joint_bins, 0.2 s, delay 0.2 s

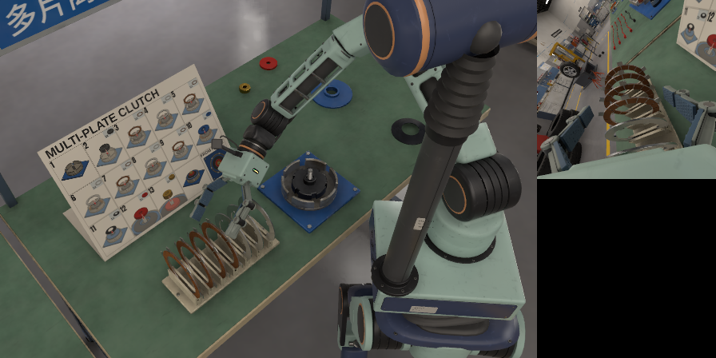R joints -24 61 44 107 39 42 -100, 55 512 121, -80 41 -44, 59 64 -49, 138. Torso joints 348. Base. Camera -616 339 1130, 63 4 -78, 7 -100 0

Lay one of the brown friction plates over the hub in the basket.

127 131 128 128 128 127 127 255 128 128 128 128
